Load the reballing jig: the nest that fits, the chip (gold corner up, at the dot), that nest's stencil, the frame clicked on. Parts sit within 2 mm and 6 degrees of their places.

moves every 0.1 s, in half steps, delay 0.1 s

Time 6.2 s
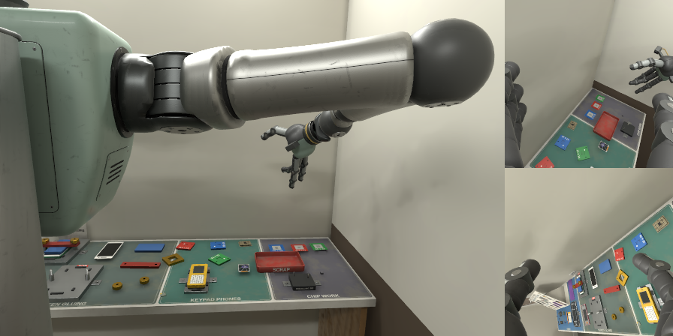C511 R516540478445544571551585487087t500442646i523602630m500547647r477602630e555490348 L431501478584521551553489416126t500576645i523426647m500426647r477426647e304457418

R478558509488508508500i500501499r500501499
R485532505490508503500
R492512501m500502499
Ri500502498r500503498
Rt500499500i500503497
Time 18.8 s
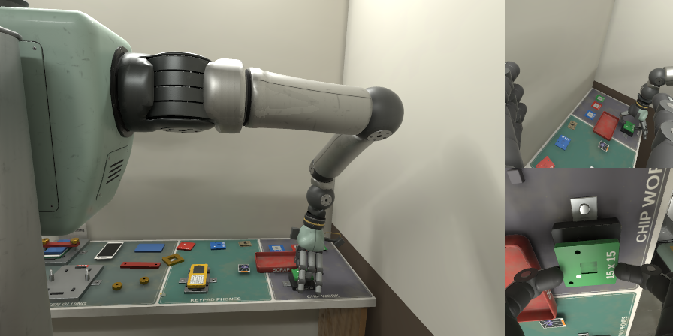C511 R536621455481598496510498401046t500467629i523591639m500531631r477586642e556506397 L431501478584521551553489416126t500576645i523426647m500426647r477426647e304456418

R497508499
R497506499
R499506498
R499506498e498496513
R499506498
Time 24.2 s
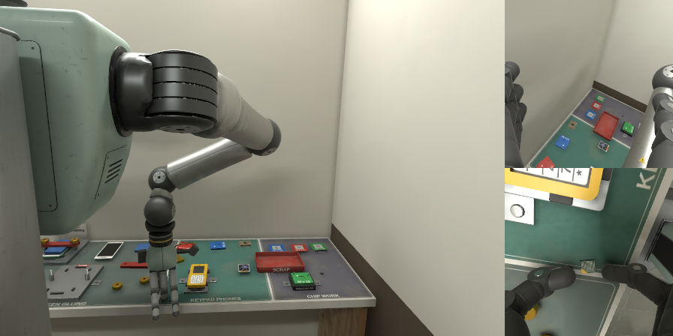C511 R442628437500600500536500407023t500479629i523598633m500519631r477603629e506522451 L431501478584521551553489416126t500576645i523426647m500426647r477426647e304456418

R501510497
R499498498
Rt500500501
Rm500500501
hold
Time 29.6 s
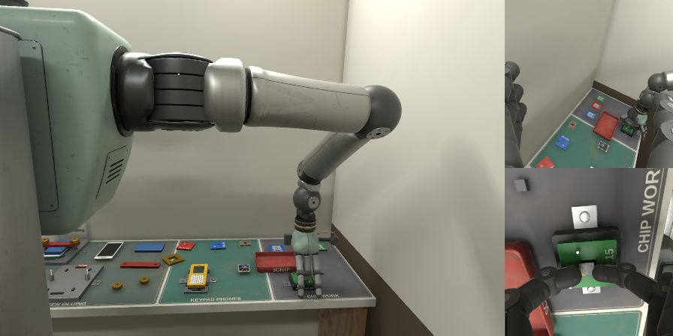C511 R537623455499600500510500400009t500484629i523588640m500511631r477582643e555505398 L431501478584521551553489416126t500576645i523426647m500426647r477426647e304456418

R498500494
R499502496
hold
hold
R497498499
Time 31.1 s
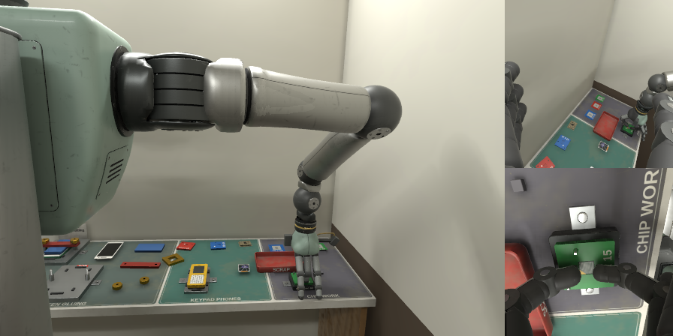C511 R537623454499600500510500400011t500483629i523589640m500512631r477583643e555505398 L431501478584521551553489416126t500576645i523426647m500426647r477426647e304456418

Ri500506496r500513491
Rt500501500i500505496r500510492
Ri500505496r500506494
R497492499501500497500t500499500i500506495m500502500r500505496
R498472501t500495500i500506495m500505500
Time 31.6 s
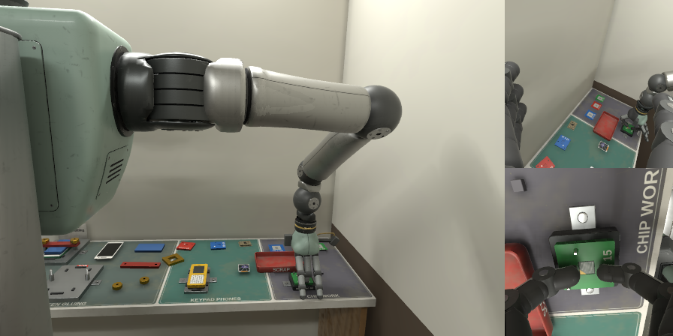C511 R537623454499600500510500400015t500483629i523596635m500515631r477599632e555505398 L431501478584521551553489416126t500576645i523426647m500426647r477426647e304456418

R502448508503500495500t500492500m500508500
R512430530510500484500t500489500m500511500
R518422555518500471500t500488500m500512500
R525436578523500461500t500488503i500501499m500512503
R530458593524502457500t500490504m500509504
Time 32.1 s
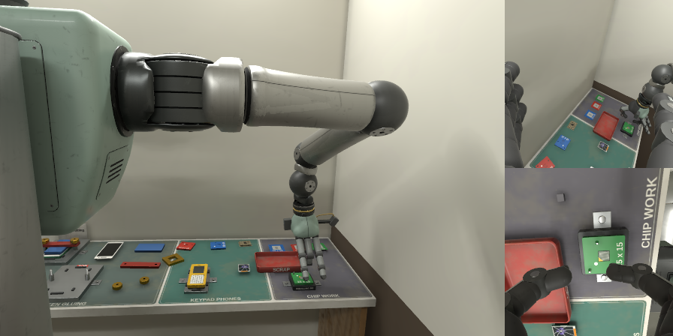C511 R540610461511599508510506401035t500473629i523602630m500526631r477603629e556503395 L431501478584521551553489416126t500576645i523426647m500426647r477426647e304456418

R536478600519504460500m500506503
R537490604512504467500e459498597
R538500606503502476500
R539508603494500487500
R535518590486500496500
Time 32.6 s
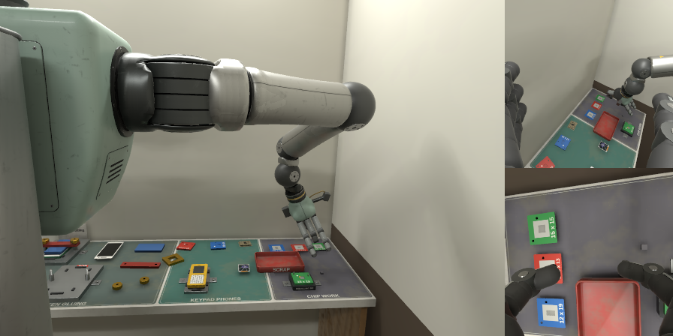C511 R550604489542589520512516402053t500464633i523601630m500535634r477603629e548502416 L431501479584521551553489416126t500576645i523426647m500426647r477426647e304456418

R531522578484500501500
R526530569484498503500
R523542558487498504500
R515544539490500503500
R509534520
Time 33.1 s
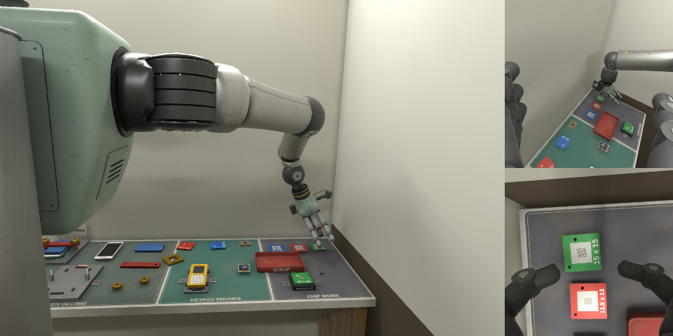C511 R559612510541591507513502401054t500464633i523601630m500535634r477603629e527510440 L431501478584521551553489416126t500576645i523426647m500426647r477426647e304456418

R504520505
R501508496
hold
hold
hold
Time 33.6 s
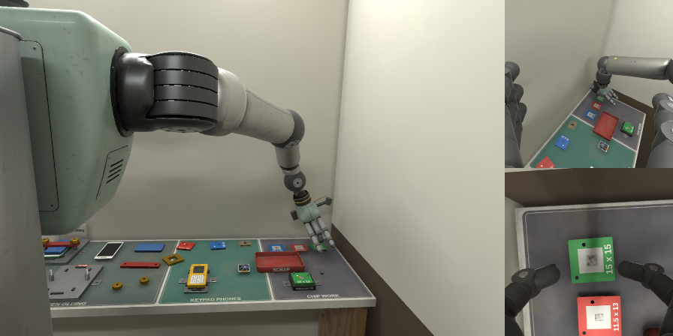C511 R560618513541591506513500401054t500464633i523601630m500535634r477603629e520516445 L431500478584521551553489416126t500576645i523426647m500426647r477426647e304456418

hold
hold
hold
R499494496
hold
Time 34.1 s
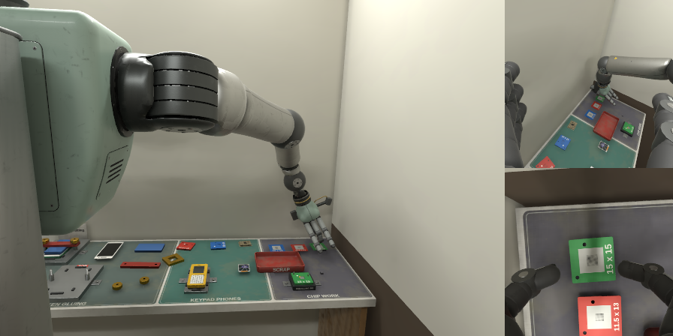C511 R560618513541591506513501401054t500464633i523601630m500535634r477603629e520516445 L431501478584521551553489416126t500576645i523426647m500426647r477426647e304456418

hold
hold
R503512495498498501500
R506528494
R504530492
R502526493
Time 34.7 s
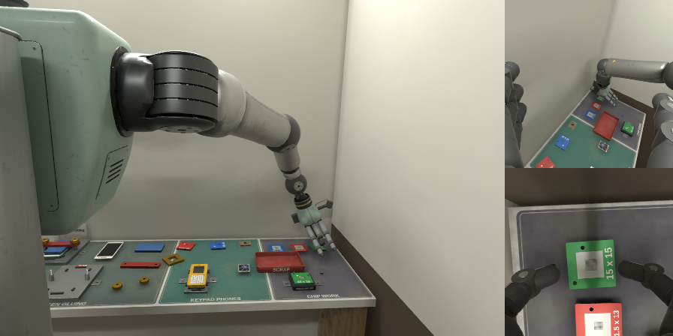C511 R561622513540591505513499401054t500464633i523601630m500535634r477603629e517519445 L431501478584521551553489416126t500576645i523426647m500426647r477426647e304456418

R501518496
R499512496
R497504497
hold
hold
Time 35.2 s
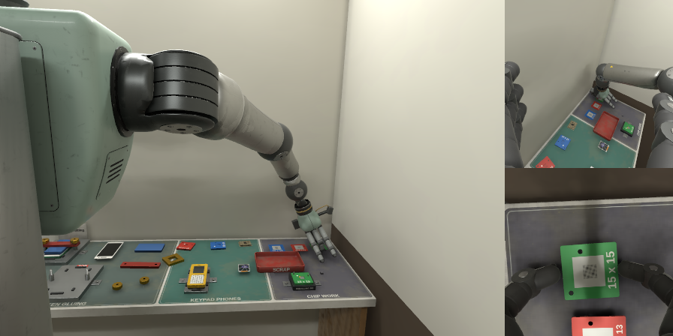C511 R562626513540591505513500401054t500464633i523601630m500535634r477603629e513525446 L431501478584521551553489416126t500576645i523426647m500426647r477426647e304456418

Rt500502498m500498498
Rt500506496m500495496
Rt500509496m500492496
Rt500510497m500490498
Rt500499501i500501499m500499500
Rt500500501i500497502m500495499r500496503
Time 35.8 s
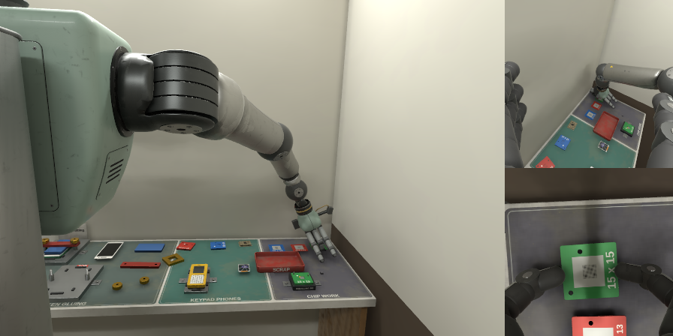C511 R562626513540591505513500401045t500469630i523601630m500531632r477603629e513525446 L431501478584521551553489416126t500576645i523426647m500426647r477426647e304456418

R498498494i500494505r500493506
Rt500501499i500494505m500495498
Rt500503498i500496503m500494497r500494505
Rt500504497i500498502r500494505
Ri500498501m500495498r500493505
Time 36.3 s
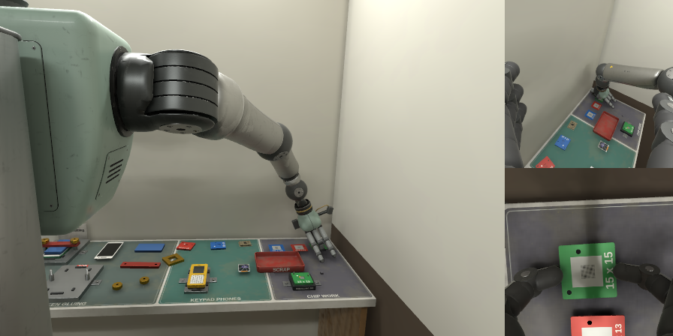C511 R562626513540591505513499401046t500466631i523593637m500530631r477599632e513525447 L431501478584521551553489416126t500576645i523426647m500426647r477426647e304456418

R497496497r500493506
R497486497
R498472494
R494450481501500497500i500503498r500494504
R487432466503500495500
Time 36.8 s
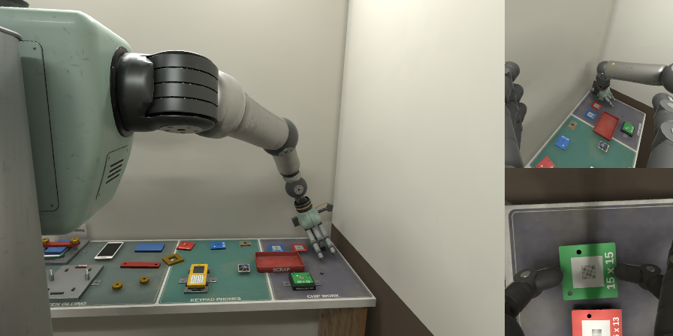C511 R561622512541591505513499401046t500467630i523587641m500531631r477593637e516521446 L431501479584521550553489416126t500576645i523426647m500426647r477426647e304456418

R480436450508500493500
R471452434510500493500r500496502
R464466421510502491500
R458476408510502491500r500496502
R453488399508500493500r500496502
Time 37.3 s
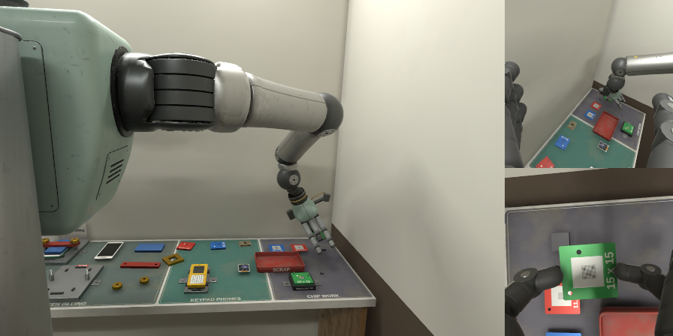C511 R554609493548587512512507401046t500467630i523588640m500531631r477586641e541506426 L431501478584521551553489416126t500576645i523426647m500426647r477426647e304456418

R454494395504500499500
R456500394497502505500
R457506396492502509500
R458514400489500512500
R463524411488500514500
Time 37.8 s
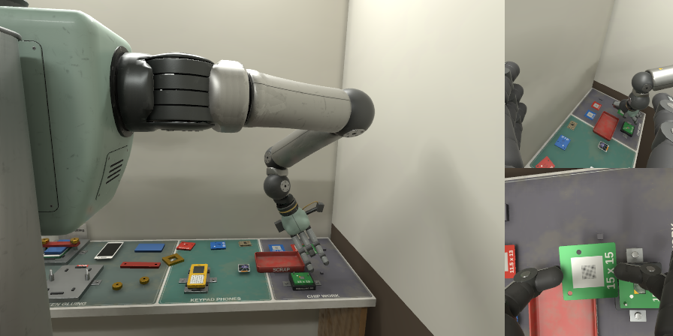C511 R543610468546588511512507401046t500467630i523589640m500531631r477583642e549506414 L431501478584521550553489416126t500576645i523426647m500426647r477426647e304456418

R471532427489502512500
R481534454492502507500
R488530475495500504500
R494522489
R496514495
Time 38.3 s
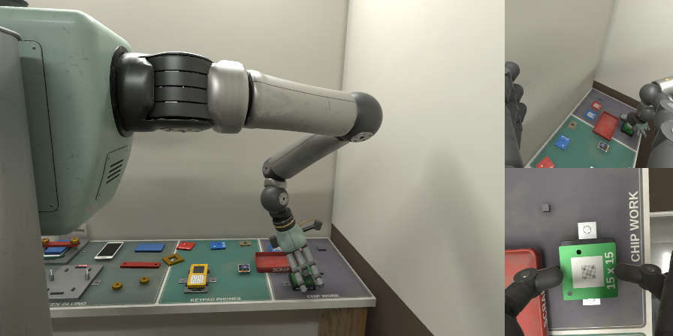C511 R538618454539592505511500401046t500467630i523589640m500531631r477583642e551507409 L431501478584521551553489416126t500576645i523426647m500426647r477426647e304456418

hold
hold
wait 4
R499498498
R500500500
hold
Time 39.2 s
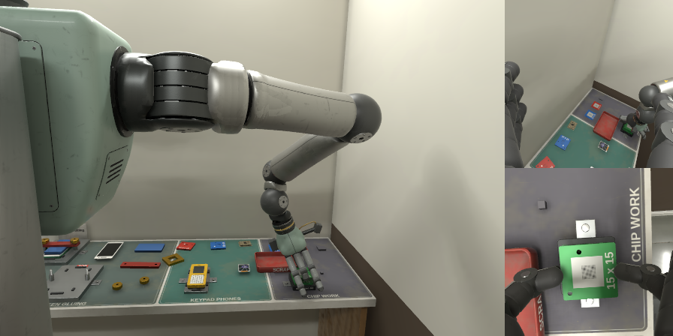C511 R538620454539592505511500401046t500467630i523589640m500531631r477583642e551508409 L431501478584521551553489416126t500576645i523426647m500426647r477426647e304456418

R497498499
hold
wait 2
R497502499499502503500
R498506501497504503500
R500506500
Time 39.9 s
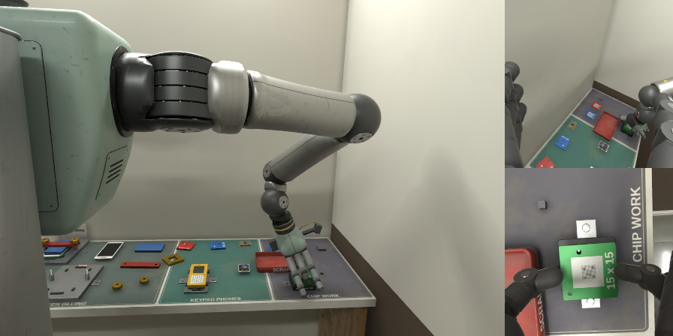C511 R538620454538592504510500401046t500467630i523589640m500531631r477583642e551508409 L431501478584521551553489416126t500576645i523426647m500426647r477426647e304456418

R500504500
R499504498
R499504496
R499504496
R497504499
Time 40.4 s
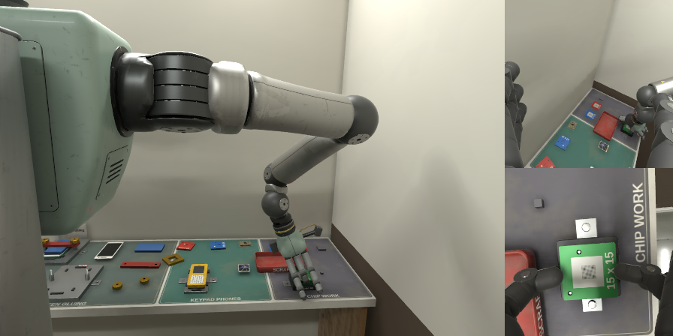C511 R538622454538593502509499400046t500467630i523589640m500531631r477583642e550509411 L431501478584521551553489416126t500576645i523426647m500426647r477426647e304456418

R497506499
R499506498
R499496498
R499496496
hold
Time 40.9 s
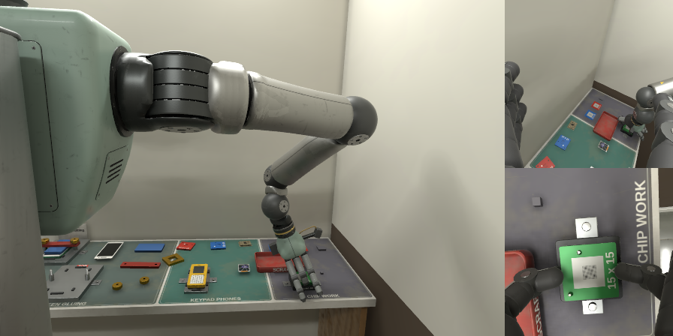C511 R538623455538593503509499400046t500467629i523589640m500531631r477583642e550509411 L431501478584521551553489416126t500576645i523426647m500426647r477426647e304456418

hold
hold
hold
Rt500502500m500495498
R499496498t500501500i500501499m500498499
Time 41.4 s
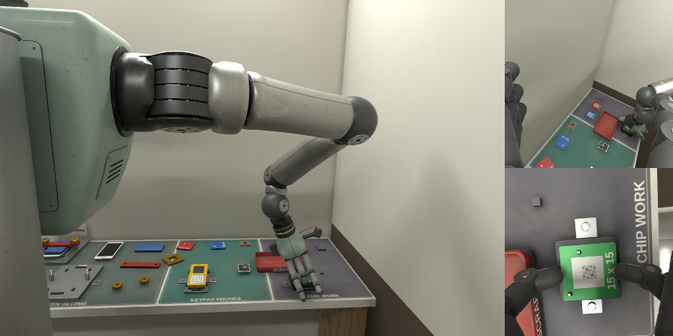C511 R538623454538593503509499400046t500467629i523589640m500531631r477583642e550509411 L431501478584521551553489416126t500576645i523426647m500426647r477426647e304456418

R499494498t500500501i500501500m500501500
R497490499
R489470499501496497500t500499501i500501499
R478450503501488496500t500497503i500505497m500504503r500505497
R451440511504470492500t500498502i500509493r500512493
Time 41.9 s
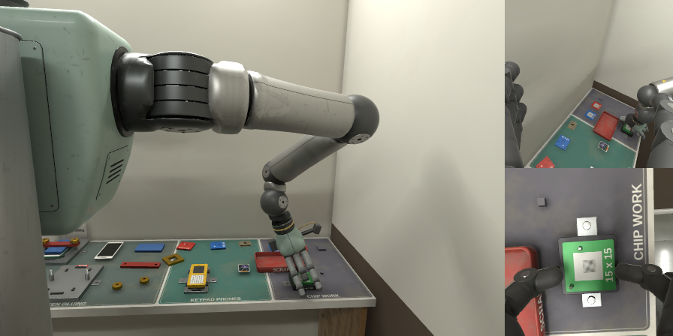C511 R537619455538592504512499401047t500467630i523588640m500532631r477583642e550509410 L431501478584521551553489416126t500576645i523426647m500426647r477426647e304456418

R421442517508452487500i500511492r500513491
R398456522511440482500t500499501i500509493m500501501r500512491e469500562
R388472525513434481500i500507494r500509493e453498584
R389484527516432484500e451502576
R393492526515434489500i500502498r500504497
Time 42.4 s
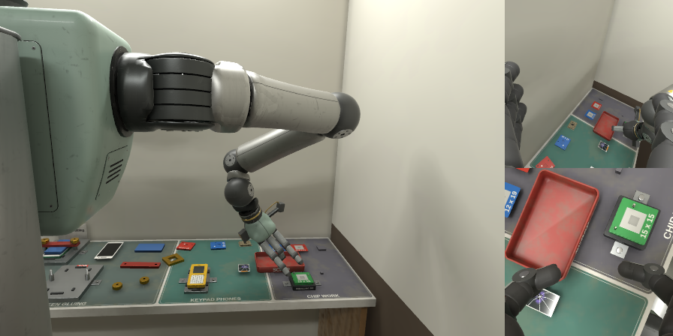C511 R513607461541585533558503419053t500464633i523600631m500535634r477600631e545507421 L431501478584521551553489416126t500576645i523426647m500426647r477426647e304456418

R396496523511436494500i500504497
R404498520504438499500r500501499
R408496521499440503500i500503497
R407496523493438504500i500501499
R402496527487436504500
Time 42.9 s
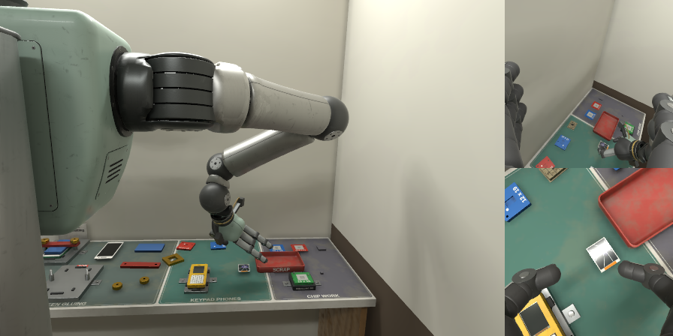C511 R486607468517582555594504465053t500464633i523603629m500535634r477602629e541509426 L431501478584521551553489416126t500576645i523426647m500426647r477426647e304456418

R397498533478434505500
R391500535471430501500
R391502535467430496500
R395508531463434491500
R395514531464436484500
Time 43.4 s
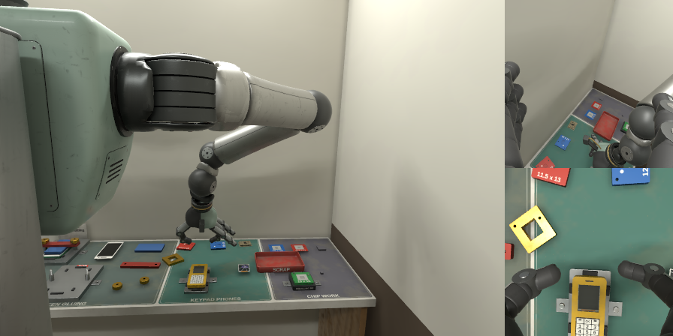C511 R457608477489593534596502527053t500464633i523603629m500535634r477603629e533505435 L431501478584521551553489416126t500576645i523426647m500426647r477426647e304456418

R403524526469442482500e367490589
R421532521476452484500e374502567
R445536513485466486500
R472534505493482492500
R492524501497494497500
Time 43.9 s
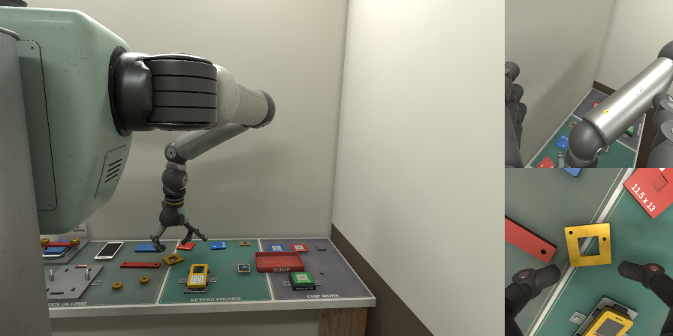C511 R437616482494600507576500565053t500464633i523603629m500535634r477603629e502505455 L431501478584521551553489416126t500576645i523426647m500426647r477426647e304456418

R499512498
hold
hold
hold
R504514499
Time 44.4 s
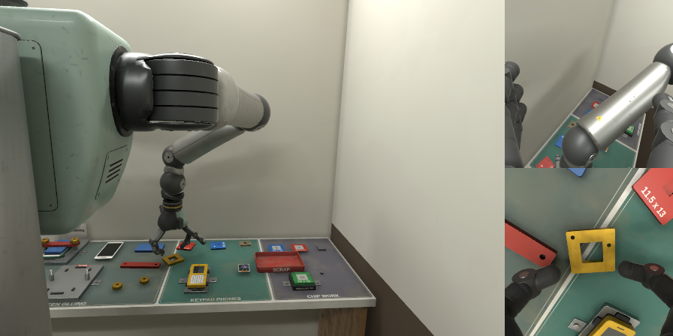C511 R436619482495600506575500566053t500464633i523603629m500535634r477603629e499507456 L431501478584521551553489416126t500576645i523426647m500426647r477426647e304456418

R506528498501500502500
R506530498
R504524499
R501520497
R499514498
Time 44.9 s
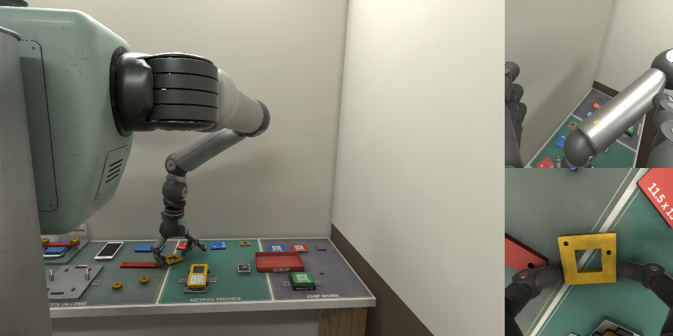C511 R437626483494600506575500566053t500464633i523603629m500535634r477603629e499511456 L431501478584521551553489416126t500576645i523426647m500426647r477426647e304456418

R499506498
hold
R499502498502502499500t500499500
Rt500501498m500498498
Rt500504497m500494497
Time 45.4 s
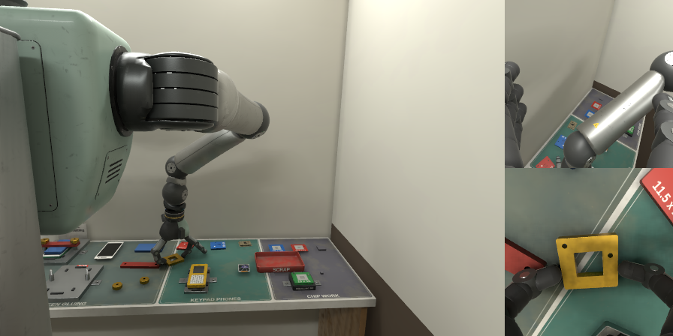C511 R437627482494600507575500566052t500465632i523603629m500535634r477603629e498512456 L431501478584521551553489416126t500576645i523426647m500426647r477426647e304456418

R500500500t500507497m500491497
Rt500499501m500499500
Rt500500501i500498502m500497500r500498502
Rt500501501i500494505m500495499r500494505
hold
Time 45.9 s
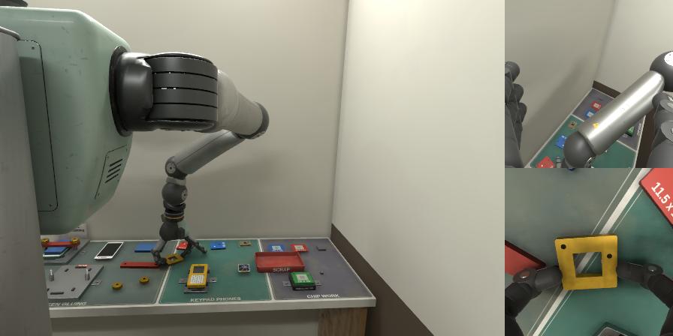C511 R437627483494600507575500566049t500466630i523602630m500533633r477602630e498512456 L431501478584521551553489416126t500576645i523426647m500426647r477426647e304456418

Rt500503500i500494505m500495498r500494505
Rt500503499i500494505r500494505
Ri500494505r500494505
Ri500494504r500494504
R499498498t500503499i500497502r500496503
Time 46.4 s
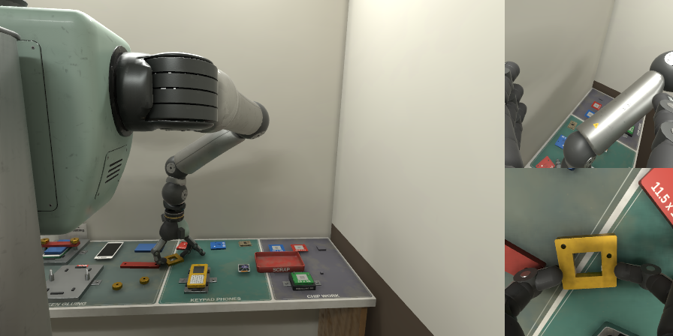C511 R437627483494600507575500566047t500466631i523593637m500531632r477595636e498512456 L431501478584521551553489416126t500576645i523426647m500426647r477426647e304456418

R501488497
R503474497501500502500t500504497i500497502m500495498r500496503
R519452494505504503500r500498501
R539436485507508502500
R571438478511512501500
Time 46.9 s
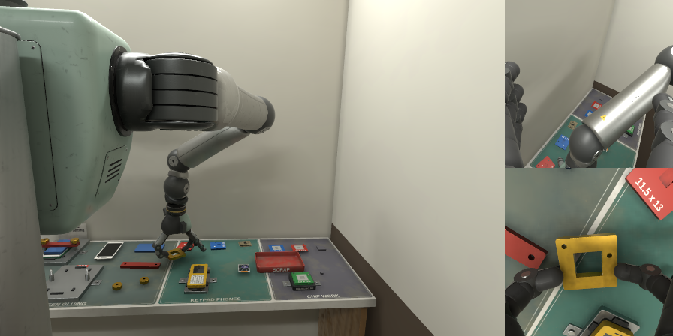C511 R440620482493599510577499564046t500467629i523588640m500531631r477590639e502509455 L431501479584521551553489416126t500576645i523426647m500426647r477426647e304456418

R591454469513516502500t500503499r500497502
R604474465515518501500
R609486465516518499500r500495503
R609494465514518498500r500498501
R606496464512518498500e587498416
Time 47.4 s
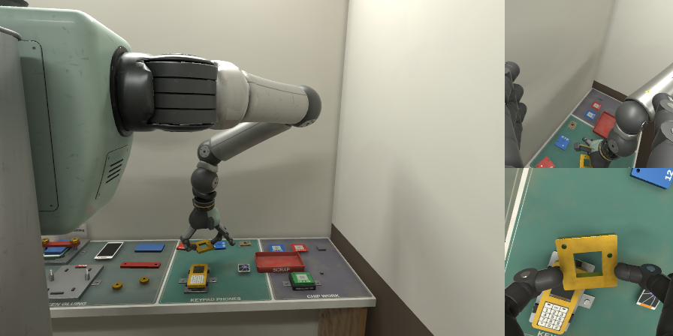C511 R466611474495597524586492551046t500467629i523588641m500531631r477587641e528502440 L431501478584521550553489416126t500576645i523426647m500426647r477426647e304456418

R606500464508518499500r500499500e578496410
R609500465504518499500
R609498465499520498500r500497501
R606498464496520501500r500497502
R607500466490520503500
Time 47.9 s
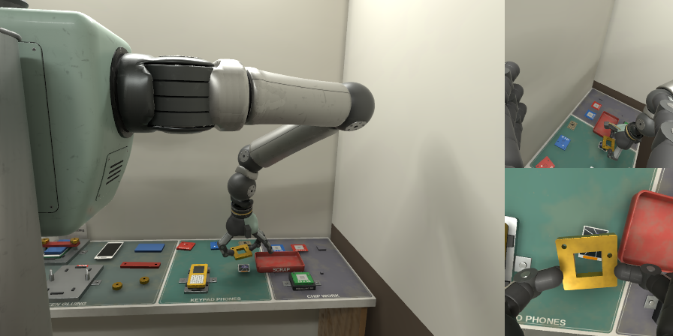C511 R496611465500596528593490535046t500467629i523588641m500531631r477584642e549502414 L431501478584521551553489416126t500576645i523426647m500426647r477426647e304456418

R609500467488520502500
R605502469486520502500
R605504469485520505500
R597510469485518505500
R584516473487516504500
